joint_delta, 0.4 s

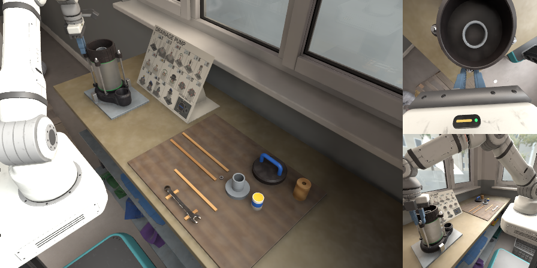R joints -56 45 70 0 64 89, 433 548 238, 0 1 -100, -54 -84 -1, 17. Torso joints 563. Base. Camera 45 -650 809, 49 55 -68, 74 -67 -1

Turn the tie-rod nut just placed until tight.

R500500500501499560492 B500500500
